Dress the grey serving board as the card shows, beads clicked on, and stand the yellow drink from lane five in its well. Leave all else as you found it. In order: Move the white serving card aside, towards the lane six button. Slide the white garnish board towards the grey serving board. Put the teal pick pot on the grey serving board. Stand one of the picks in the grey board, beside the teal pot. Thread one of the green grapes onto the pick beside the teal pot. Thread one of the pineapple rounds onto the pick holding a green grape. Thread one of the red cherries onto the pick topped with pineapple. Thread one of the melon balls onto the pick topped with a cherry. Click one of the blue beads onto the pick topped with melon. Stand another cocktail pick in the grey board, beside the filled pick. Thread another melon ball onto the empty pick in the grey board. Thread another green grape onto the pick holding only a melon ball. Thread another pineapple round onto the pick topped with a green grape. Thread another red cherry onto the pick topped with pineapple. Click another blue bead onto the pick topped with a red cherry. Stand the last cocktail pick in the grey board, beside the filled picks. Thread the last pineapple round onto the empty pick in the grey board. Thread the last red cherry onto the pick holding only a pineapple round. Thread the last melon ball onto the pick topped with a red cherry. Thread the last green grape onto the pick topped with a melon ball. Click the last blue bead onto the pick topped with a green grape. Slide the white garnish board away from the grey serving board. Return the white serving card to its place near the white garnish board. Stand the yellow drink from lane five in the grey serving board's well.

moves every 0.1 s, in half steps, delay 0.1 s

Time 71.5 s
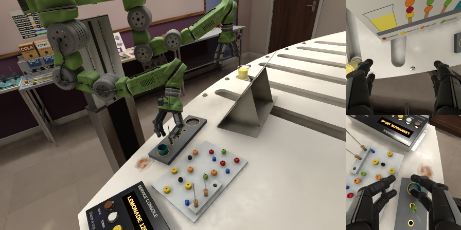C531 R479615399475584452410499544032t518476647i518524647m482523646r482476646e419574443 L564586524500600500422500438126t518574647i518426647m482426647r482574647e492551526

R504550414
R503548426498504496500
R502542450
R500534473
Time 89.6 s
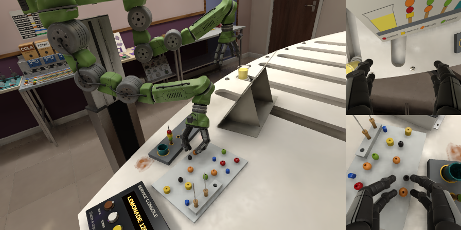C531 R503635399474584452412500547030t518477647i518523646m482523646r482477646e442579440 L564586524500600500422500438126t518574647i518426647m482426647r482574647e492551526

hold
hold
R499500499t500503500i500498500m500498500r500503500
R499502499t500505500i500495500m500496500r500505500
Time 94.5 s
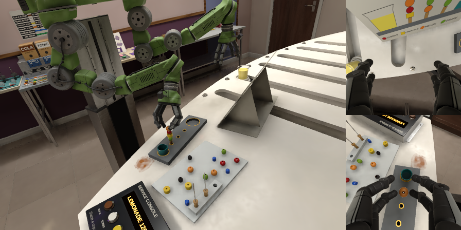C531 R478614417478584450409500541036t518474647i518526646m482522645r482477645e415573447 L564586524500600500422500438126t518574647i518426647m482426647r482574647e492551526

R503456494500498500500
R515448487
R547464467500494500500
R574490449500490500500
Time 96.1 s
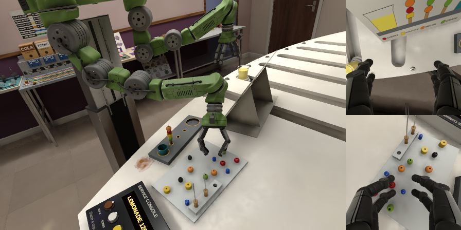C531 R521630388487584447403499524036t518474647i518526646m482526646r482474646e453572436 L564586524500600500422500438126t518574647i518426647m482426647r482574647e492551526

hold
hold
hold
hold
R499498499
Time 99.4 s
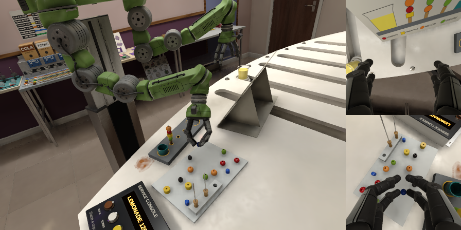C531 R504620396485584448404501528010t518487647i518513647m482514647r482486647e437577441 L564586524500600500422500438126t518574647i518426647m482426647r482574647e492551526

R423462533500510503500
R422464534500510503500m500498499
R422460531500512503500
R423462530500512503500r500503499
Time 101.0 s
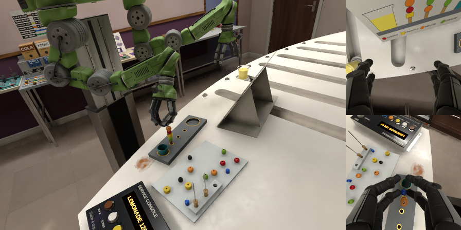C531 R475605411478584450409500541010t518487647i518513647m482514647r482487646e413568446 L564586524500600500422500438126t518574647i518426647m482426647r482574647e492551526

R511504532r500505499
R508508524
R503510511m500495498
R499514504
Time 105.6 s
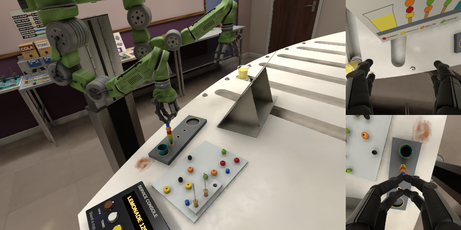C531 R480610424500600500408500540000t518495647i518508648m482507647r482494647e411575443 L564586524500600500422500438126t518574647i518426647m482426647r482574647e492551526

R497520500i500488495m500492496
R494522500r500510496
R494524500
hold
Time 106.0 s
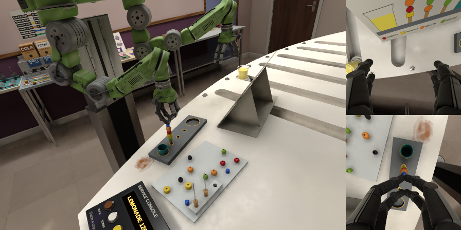C531 R481610424501600499408501540000t518496646i518508648m482508647r482496647e411576443 L564586525500600500422500438126t518574647i518426647m482426647r482574647e492551526

R493512499
R493500499
R496492499
R496484499503502500500
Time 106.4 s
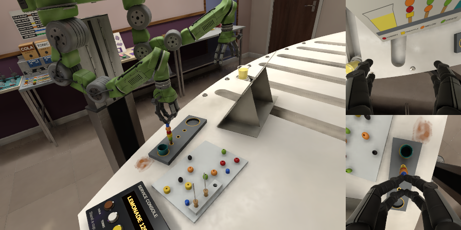C531 R480610424500600499408500540000t518496647i518508647m482508647r482496647e411575443 L564586524500600500422500438126t518574647i518426647m482426647r482574647e492551526

R494484500
Rt500505497i500490496m500493497r500508496
Rt500506497i500489495m500492496r500509496
Rt500507496i500488494m500490495r500510495
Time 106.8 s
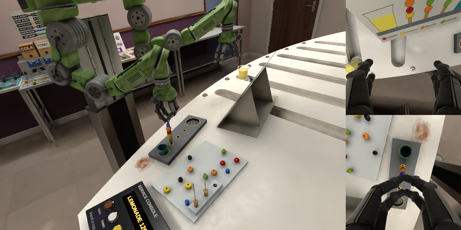C531 R480608424500600500409500541000t518495647i518507647m482508647r482496647e411573443 L564586524500600500422500438126t518574647i518426647m482426647r482574647e492551526

Rt500510495i500484492m500487493r500513493
R500504500t500511495i500483492m500485493r500515492
R501508499t500512494i500482491m500484492r500516491
R499512499t500508496i500487494m500489495r500511495
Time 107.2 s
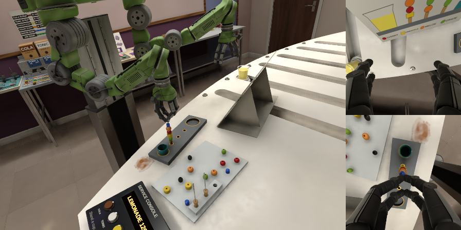C531 R480608424500600500409500541000t518496646i518507647m482507646r482496646e411574443 L564586524500600500422500438126t518574647i518426647m482426647r482574647e492551526

R496512499t500503498i500494497m500496498r500504498
R496512499t500502498
R497514500t500506497i500490496m500492497r500508496
R497520500
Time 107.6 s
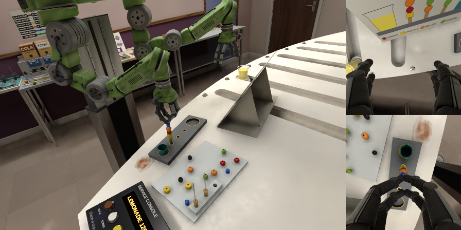C531 R481610424500600500409500541000t518495646i518507647m482508646r482496647e411576443 L564586524500600500422500438126t518574647i518426647m482426647r482574647e492551526

R497526500
R494528500r500509496
Rt500507498i500488495
R493518499
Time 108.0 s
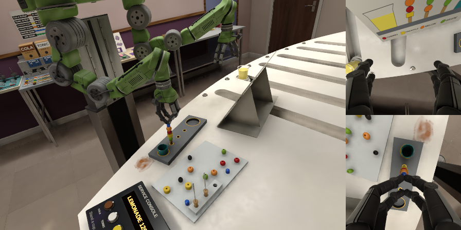C531 R481610424501600498409502541000t519495646i518508647m482508646r482496646e412576443 L564586525500600500422500438126t518574647i518426647m482426647r482574647e492551526

R493504499
R494494497
R496484499
R496484502m500491496
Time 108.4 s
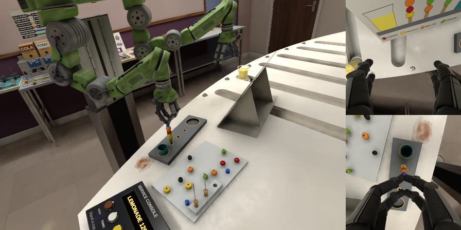C531 R481610423500600499409500541000t519496646i518507647m482508646r482496646e411574443 L564586524500600500422500438126t518574647i518426647m482426647r482574647e492551526

R494490503t500507497i500488495m500490496
Rt500508496i500487494m500489495r500511495
R497498500t500509496i500485494m500488495r500512494
Rt500510496i500484493m500487494r500513494
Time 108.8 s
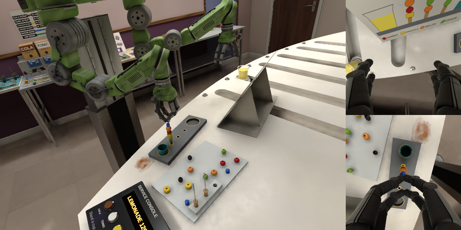C531 R480608424500600500409500541000t519496646i518507647m482508646r482496646e411573443 L564586524500600500422500438126t518574647i518426647m482426647r482574647e492551526

R497504497t500510495i500483492m500485493r500515493
R497508497t500511495i500482491m500484493r500516492
R496512499t500508496i500487494m500490495r500510495
R497510500t500503498i500494497m500496498r500504498
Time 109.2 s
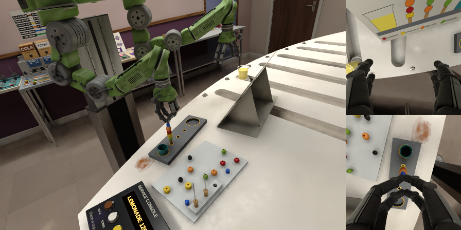C531 R481609424500600500409500541000t519496647i518507647m482507646r482496646e411574443 L564586524500600500422500438126t518574647i518426647m482426647r482574647e492551526

R496512502t500502498
R496514502t500506497i500490495m500492496r500508496
R497522500
R496530499m500492497r500509496
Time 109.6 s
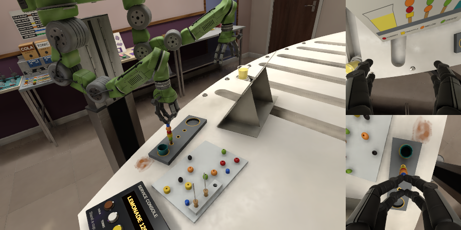C531 R481610424500600499409501541000t519495646i518508647m482508646r482496646e411576443 L564586524500600500422500438126t518574647i518426647m482426647r482574647e492551526

R494534500
Rt500507498i500487496m500491497
R493522499
R493504499
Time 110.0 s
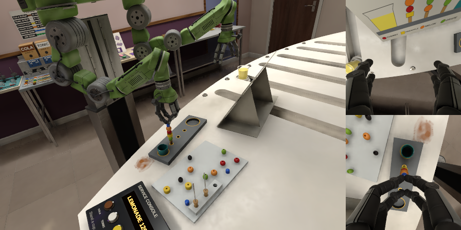C531 R481611424501600498409502541000t519496645i518509647m482508646r482496646e411576443 L564586525500600500422500438126t518574647i518426647m482426647r482574647e492551526

R494492497
R496484499
R497484500
R494490503i500488495m500490496r500510496
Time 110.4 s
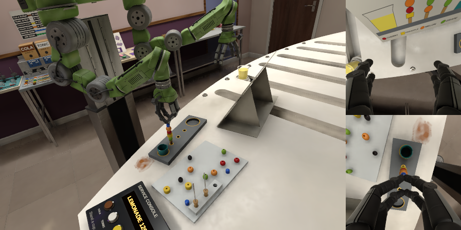C531 R481609423500600500409500541000t519496646i518507647m482508647r482496646e411574443 L564586524500600500422500438126t518574647i518426647m482426647r482574647e492551526

Rt500508497i500487494m500489495r500511495
Rt500509496i500485493m500488494r500512494
Ri500484492m500487494r500514493
R499502499t500509495
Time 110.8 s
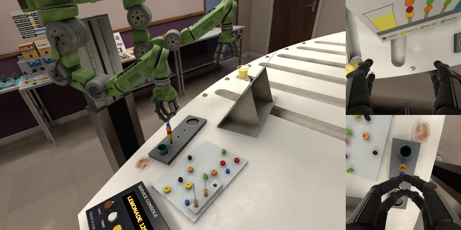C531 R480608424500600500409500541000t519496647i518507647m482507646r482496647e411573443 L564586524500600500422500438126t518574647i518426647m482426647r482574647e492551526

R499506499t500510495m500487494
R497510497t500503498i500494497m500496498r500504498
R496512499t500502498e497504500
R497512500m500497498e496502502
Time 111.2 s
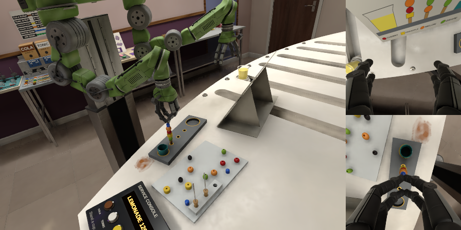C531 R481609423500600500409500541000t519496646i518507647m482507646r482496647e411574443 L564586524500600500422500438126t518574647i518426647m482426647r482574647e492551526

R496512502i500494497e496502502
R497516500t500506498i500490496m500492497r500508496e497506500
R497526500e496510502
R494532500t500507498r500508496
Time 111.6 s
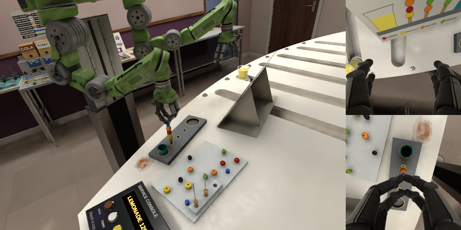C531 R481610423501600499409501541000t519495646i518508647m482508646r482496646e411574443 L564586524500600500422500438126t518574647i518426647m482426647r482574647e492551526

R492534500i500489496
R493530499r500509496
R493514499i500487495m500491496
R493500499
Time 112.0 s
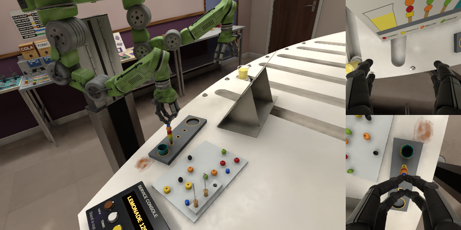C531 R481610424501600498409502541000t519495646i518509647m482508646r482496646e411574443 L564586525500600500422500438126t518574647i518426647m482426647r482574647e492551526

R494488497
R496482499t500507498m500491497
hold
Rt500508497i500487495m500490496r500510496
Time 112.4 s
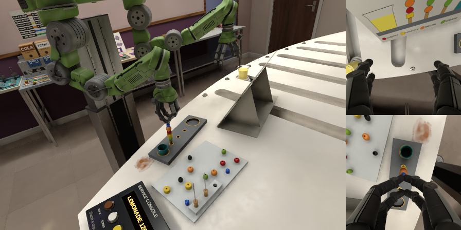C531 R481608423500600500409500541000t519496647i518507647m482508646r482496646e410571443 L564586524500600500422500438126t518574647i518426647m482426647r482574647e492551526

Rt500508496i500486494m500488495r500512495
Ri500485493r500512494
Rt500509496r500512494
Rt500510495i500483492m500486493r500514493
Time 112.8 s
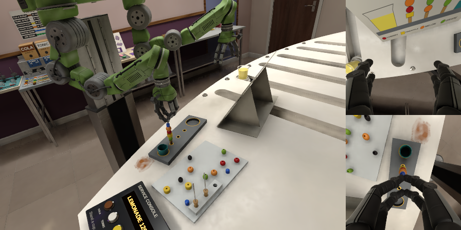C531 R480608424500600500409500541000t519496647i518507647m482508646r482496647e410571443 L564586524500600500422500438126t518574647i518426647m482426647r482574647e492551526

Rt500509496i500485493m500488494r500512494
R497498500t500502498i500494497m500496498r500504498
Rm500497498
Rr500504498
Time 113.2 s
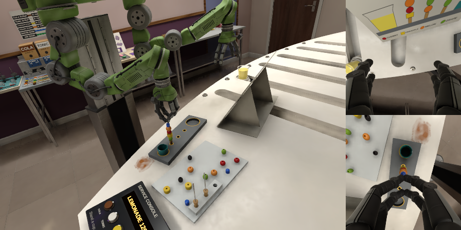C531 R480608423500600500409500541000t519495646i518507647m482508646r482496647e410571443 L564586524500600500422500438126t518574647i518426647m482426647r482574647e492551526

hold
R500504500500506500500r500504498
R503510500500512500500i500495498
R501512499500512500500t500503499
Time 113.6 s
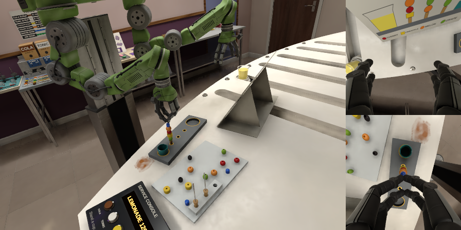C531 R481608424500600500410500543000t519495646i518507647m482509646r482496646e411571443 L564586524500600500422500438126t518574647i518426647m482426647r482574647e492551526

R499512499
R497512500
R497514500t500506497i500491496m500492497r500508496e496504502
R496518502i500490496e496502502
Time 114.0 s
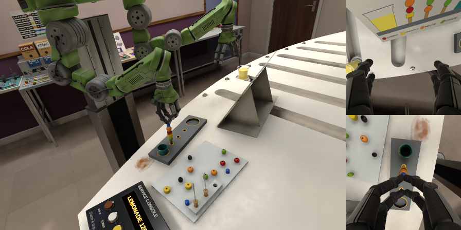C531 R482610423500600500412500547000t519495646i518508647m482509646r482496646e411573443 L564586524500600500422500438126t518574647i518426647m482426647r482574647e492551526

R494522500t500506498e493506502
R496524499m500492497e494512500
R494528497r500508497e494514500
R493530499i500488496e493516502
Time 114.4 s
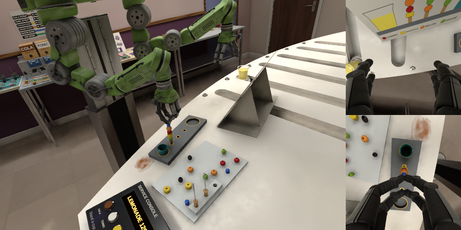C531 R482611423501600498412501547000t519496645i518509647m482508646r482496646e411572443 L564586525500600500422500438126t518574647i518426647m482426647r482574647e492551526

Rt500506499m500491497e493516502
R493532499
hold
hold
R492516500
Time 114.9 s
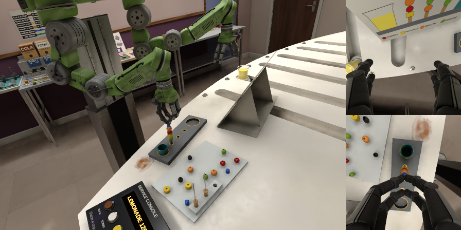C531 R482610423501600498412502547000t519496646i518509647m482508646r482496647e411573443 L564586525500600500422500438126t518574647i518426647m482426647r482574647e492551526

R492500500
R494490497
R496484499t500506497i500487495r500509496
R496486502t500506497i500489495m500492497r500508496
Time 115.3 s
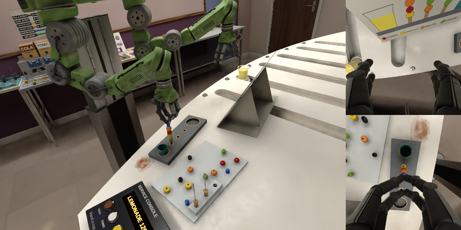C531 R481610423499600499412500547000t519496647i518508648m482508646r482496647e411571443 L564586524500600500422500438126t518574647i518426647m482426647r482574647e492551526

Ri500489495m500491496r500509496
Rt500508496i500486493m500489495r500511494
R497498500t500509496i500485493m500487494r500513494
Rt500510495i500484492m500486494r500514493
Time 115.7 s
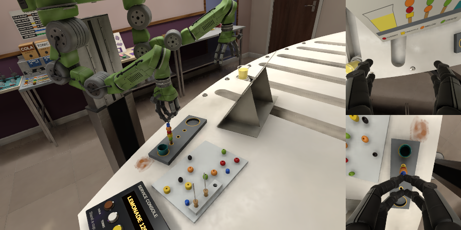C531 R481608424500600500412500547000t519496647i518507647m482508646r482496646e411570443 L564586524500600500422500438126t518574647i518426647m482426647r482574647e492551526

R497496494496500502500t500507496i500487494m500489495r500510495
R494488492492500503500t500497499i500498497m500499498r500499498
R493486493483498506500t500486500i500510499m500510500r500486500
R491490495476496511500t500484500i500514499m500513500r500483500e509490505
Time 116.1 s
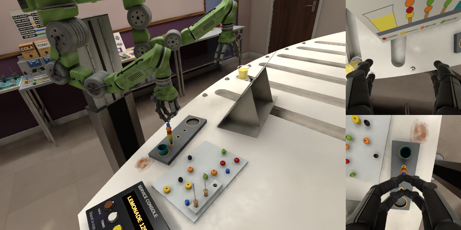C531 R481607423499600497412500547000t519495646i518507647m482508646r482496646e411569443 L564586524500600500422500438126t518574647i518426647m482426647r482574647e492551526

R491494495471496514500i500513501m500512501r500486501e513496507
R491494492469496515500
R493496490469496515500t500499500
R491496489471496514500t500501500i500501500m500500501
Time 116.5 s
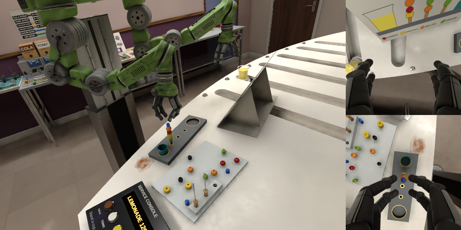C531 R479605421490597478410501544024t519479646i518519646m482520646r482480646e413567445 L564586524500600500422500438126t518574647i518426647m482426647r482574647e492551526

R491496489471496514500e509498508
R490496491471496514500m500499500e512502508
R491498492476496511500e510502507
R493498493482498508500e506502505
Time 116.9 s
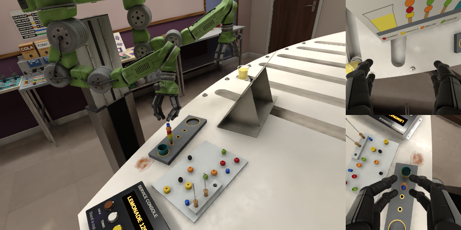C531 R478604418481589458409500542024t519480646i518520647m482520647r482480646e414566446 L564586524500600500422500438126t518574647i518426647m482426647r482574647e492551526

R494498495487498505500
R497500497494500503500
hold
R497500500
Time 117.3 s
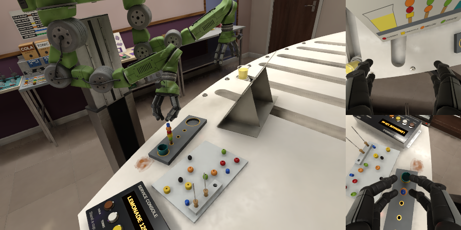C531 R477604417478584450409500541024t519480646i518520647m482519647r482480646e415565447 L564586524500600500422500438126t518574647i518426647m482426647r482574647e492551526

hold
R496508502
R497522500
R497530500
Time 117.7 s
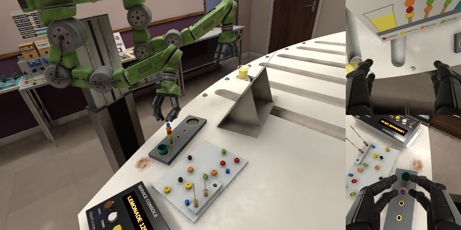C531 R477606417477584450409500541024t519480646i518520647m482519647r482480646e415567447 L564586524500600500422500438126t518574647i518426647m482426647r482574647e492551526

R499526499
R497518500
hold
hold
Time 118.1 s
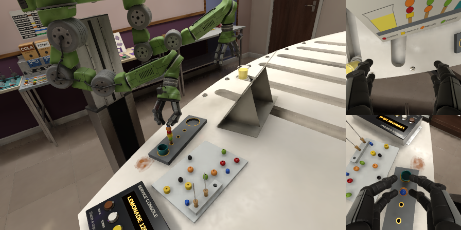C531 R477610417477584450409500541024t519480646i518520647m482519647r482480646e415570447 L564586524500600500422500438126t518574647i518426647m482426647r482574647e492551526

Rm500499500
R497500500t500504500i500495500m500495500r500505500
R497502500
Rt500504500i500495500m500495500r500505500
Ri500498500m500499500r500502500
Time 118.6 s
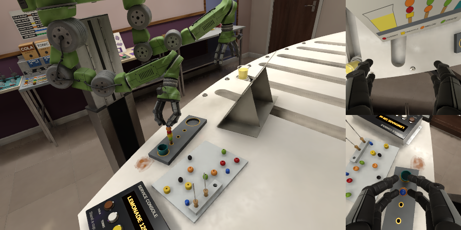C531 R477611417478584450409500541016t519484646i518516647m482515647r482484647e415571447 L564586524500600500422500438126t518574647i518426647m482426647r482574647e492551526

Rt500503499i500495498m500494498r500505498
Rt500501500i500498500m500498500r500502500
R496492499t500502500i500496499m500496499r500504499
R497486497t500505498i500492497m500490496r500510497
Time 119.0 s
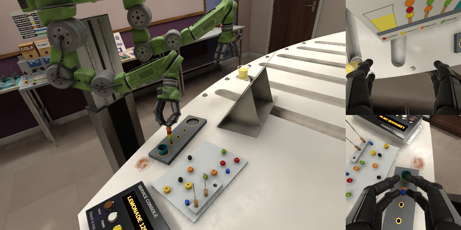C531 R477610417478584450409500541011t519486646i518513646m482514647r482485646e415571447 L564586524500600500422500438126t518574647i518426647m482426647r482574647e492551526

R496486496t500509496i500486494m500484493r500516493
R493490493t500508496m500484493
Ri500493497m500485494
Rt500501500i500499500m500490496r500510496
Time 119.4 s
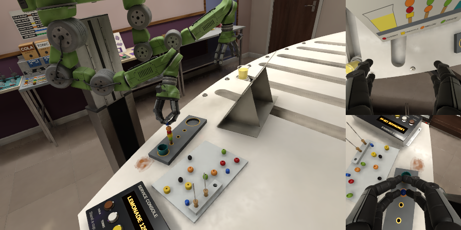C531 R477608416478584450409500541000t519492643i518504642m482512646r482487646e415569447 L564586524500600500422500438126t518574647i518426647m482426647r482574647e492551526

Rt500496502i500506503m500497499r500503499
hold
R497498500t500498501i500503501m500494498r500505498
R496492499500504500500t500503499i500495498m500489496r500510496
R496484496500510500500t500505498i500493497m500487495r500512496
